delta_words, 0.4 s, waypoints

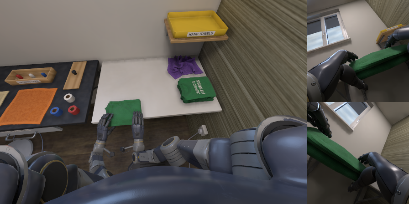R -115 707 276, -4 34 94, -4 -94 34, 93, tips 15 -7 125, 21 101 126, 4 101 126, -13 102 122, -28 100 105. L -270 707 261, 34 31 89, 4 94 -34, 94, tips 15 8 124, 21 -101 126, 4 -101 125, -13 -102 122, -28 -101 104. Base. Head -6 60. Camera 1497, 0 87 50, 100 0 0

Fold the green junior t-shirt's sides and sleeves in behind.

R up 2 near 1 close 13t500508500i500491500m500491500r500491500l500491503 L left 1 up 2 near 1 tipaway 0 close 15t500490500i500509500m500510500r500510500l500504503 B500500500
